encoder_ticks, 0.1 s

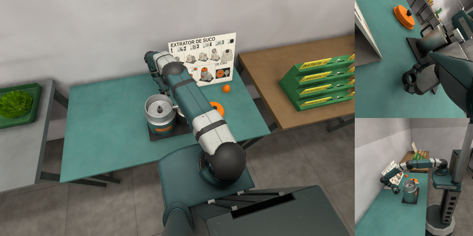R joints -11 81 43 94 166, 591 101 37, -6 13 -99, -92 -38 0, 37, tips 15 20 124, 21 72 125, 4 71 125. Torso joints 676. Base. Head -14 63. Camera 2 158 848, 44 -11 -89, -25 -97 0
1917,2972,2540,3112,3941,37,15,20,124,21,72,125,4,71,125,676,0,0,2048,1886,2764

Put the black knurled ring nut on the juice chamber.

1917,2895,2599,3131,3941,22,16,35,121,20,62,123,5,65,123,676,0,0,2048,1887,2764
